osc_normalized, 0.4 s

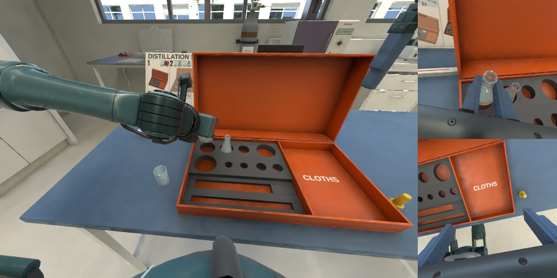R 379 -296 282, 0 0 -100, 0 -100 0, 110. L 469 49 122, 78 -23 -58, -30 -95 -2, 19. Base. Head 5 38. Camera 115 7 349, 79 7 -61, 9 -100 0

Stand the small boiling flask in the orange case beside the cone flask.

[0.000, 0.000, 0.000, 0.000, 0.000, 0.000, -1.00, 0.023, -0.036, -0.071, 0.000, 0.000, 0.000, 0.72, 0.000, 0.000, 0.000, 0.000, 0.000]
